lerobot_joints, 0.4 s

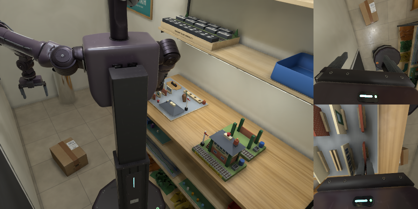R joints 27 -1 0 62 35 -89 129, 575 -259 45, -1 -1 -100, -29 96 0, 4. L joints -48 121 12 96 -48 16 118, 437 462 173, 0 0 -100, 0 -100 0, 110. Torso joints 860. Base. Camera -814 142 941, 76 -28 -59, -31 -95 5
{"right_j1.pos": 27.2, "right_j2.pos": -0.7, "right_j3.pos": -0.4, "right_j4.pos": 61.5, "right_j5.pos": 34.8, "right_j6.pos": -88.7, "right_j7.pos": 129.0, "right_grip.pos": 4, "left_j1.pos": -47.9, "left_j2.pos": 120.8, "left_j3.pos": 12.0, "left_j4.pos": 95.7, "left_j5.pos": -48.3, "left_j6.pos": 16.3, "left_j7.pos": 118.5, "left_grip.pos": 100, "t1.pos": 860.2, "forward.pos": 0.0, "left.pos": 0.0, "turn_left.pos": 0.0}

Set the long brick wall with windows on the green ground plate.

{"right_j1.pos": 24.3, "right_j2.pos": 3.2, "right_j3.pos": -2.2, "right_j4.pos": 73.3, "right_j5.pos": 33.0, "right_j6.pos": -96.2, "right_j7.pos": 121.7, "right_grip.pos": 0, "left_j1.pos": -47.8, "left_j2.pos": 120.8, "left_j3.pos": 12.0, "left_j4.pos": 95.8, "left_j5.pos": -48.3, "left_j6.pos": 16.3, "left_j7.pos": 118.5, "left_grip.pos": 100, "t1.pos": 860.3, "forward.pos": 0.1, "left.pos": -0.1, "turn_left.pos": 0.0}
